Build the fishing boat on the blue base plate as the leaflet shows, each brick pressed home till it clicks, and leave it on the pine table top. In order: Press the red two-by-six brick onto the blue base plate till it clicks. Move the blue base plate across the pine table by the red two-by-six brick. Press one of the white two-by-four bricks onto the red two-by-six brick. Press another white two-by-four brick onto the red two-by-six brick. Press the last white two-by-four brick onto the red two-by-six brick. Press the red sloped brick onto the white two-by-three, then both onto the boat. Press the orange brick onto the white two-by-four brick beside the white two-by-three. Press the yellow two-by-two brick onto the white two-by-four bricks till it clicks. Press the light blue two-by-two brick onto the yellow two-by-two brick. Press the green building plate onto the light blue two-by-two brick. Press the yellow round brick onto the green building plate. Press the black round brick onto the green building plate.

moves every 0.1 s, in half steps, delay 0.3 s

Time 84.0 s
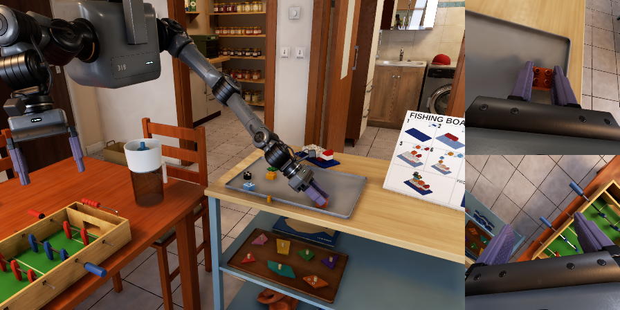C522 R407571401518595475408508462094e327481437 L574639489570562465456500410031e494564578

L516480597500514500500e519494620
L517480604500518500500
L515482605500520500500
L515484603500520502500
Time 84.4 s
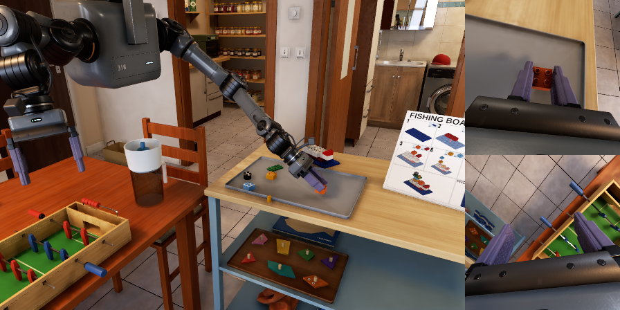C522 R407571401518595476408508462094e327481437 L577633504568562461451500413031e501564600

L515486603500520502500
L515484601500522500500
L515484603500522500500
L515486605500522500500
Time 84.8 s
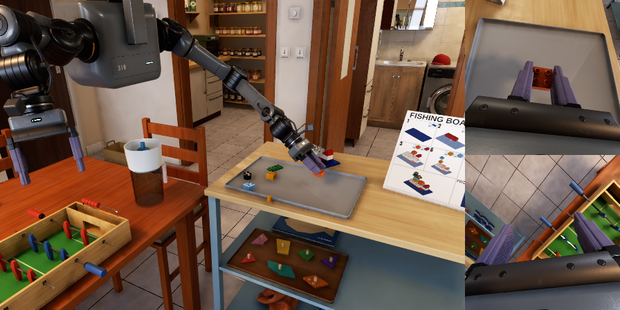C522 R407572401518595476408508462094e327481437 L580629527562562452439500421031e503560625

L515486605500522500500
L515488603500520500500
L515488603500520500500
L515488605500518502500
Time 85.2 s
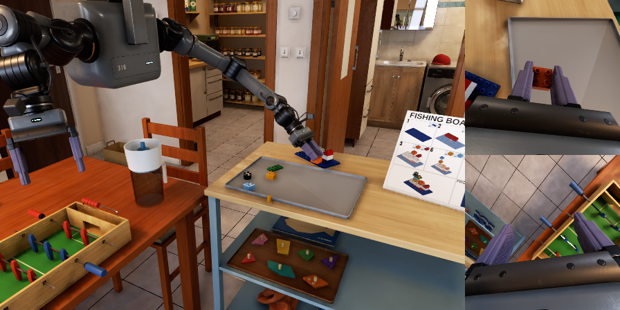C522 R407571401518595476408508462094e327481437 L583625551553562443427500432031e501551643

L517488604500516502500
L517492593500514500500
L514496581500510500500
L512500558500506500500
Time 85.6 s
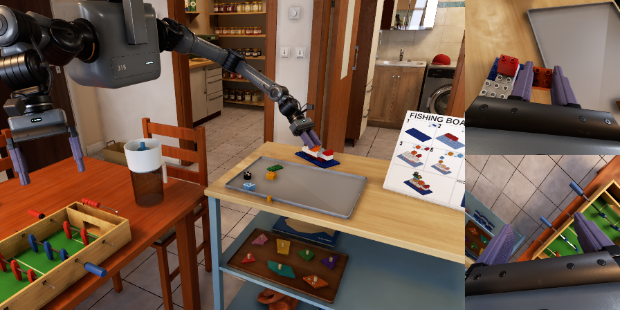C522 R407571401518595476408508462094e327481437 L585623574544562435417500444031e498543655

L512502540500504500500
L509506522
L505506507
hold
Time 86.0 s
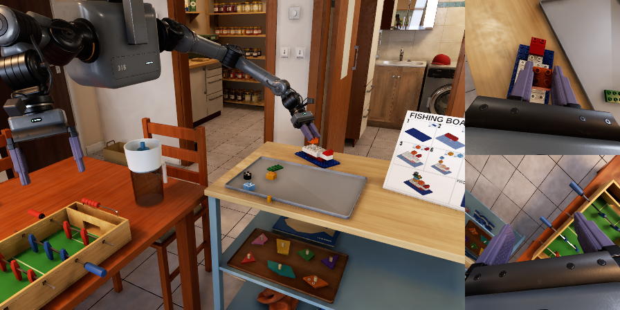C522 R407572401518595475408508462094e327481437 L588621592539562432413500450031e497539658

hold
hold
hold
L511502481500502500500
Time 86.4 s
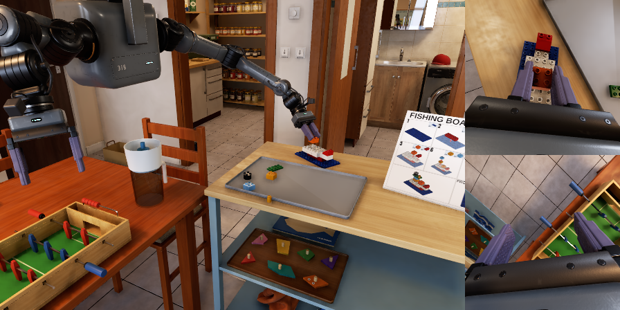C522 R407571401518595475408508462094e327481437 L590622595538562432413499451031e498539657

L521506465
L525512455
L520518460
L511522477500500498500
L505522493
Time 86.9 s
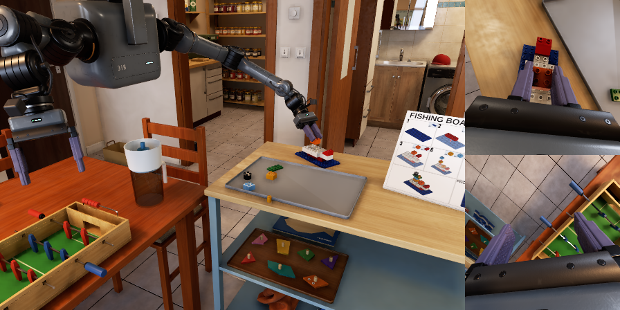C522 R407572401518595475408508462094e327481437 L592623591537562431412499452031e500541654

L502516498500500500500
L500508500
L500504500
L500506500
